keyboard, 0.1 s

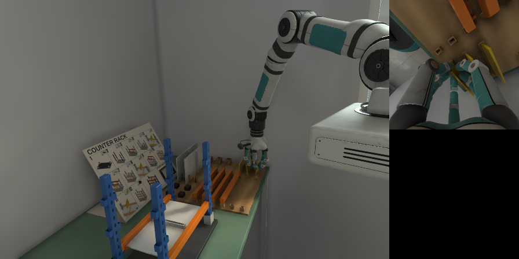R 270 491 1088, 0 100 0, 40 0 92, 22, tips 0 -19 147, 18 -6 147, 11 15 147, -12 16 147, -18 -6 147. Base. Camera 1368, -1 26 96, 100 5 0

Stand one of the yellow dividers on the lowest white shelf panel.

> x9 thumb 0 2 0 index -3 1 0 middle -1 -2 0 ring 1 -2 0 little 2 0 0
